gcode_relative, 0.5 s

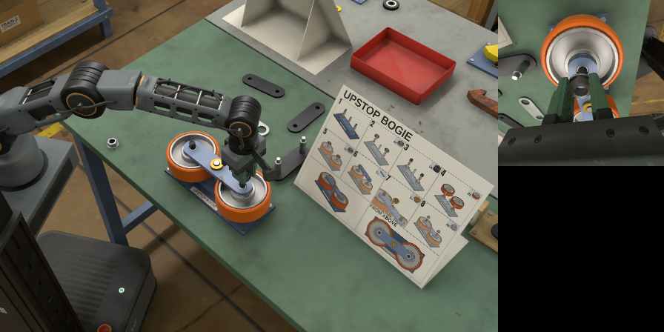R 102 -608 154, 0 0 -100, -86 51 0, 23. Base. Camera -725 -829 1229, 61 15 -78, 24 -97 0

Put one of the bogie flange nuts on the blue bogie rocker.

G91 G1 X-1.8 Y-2.2 Z-8.7 A-0.3 B-0.2 C-0.2 S11.6
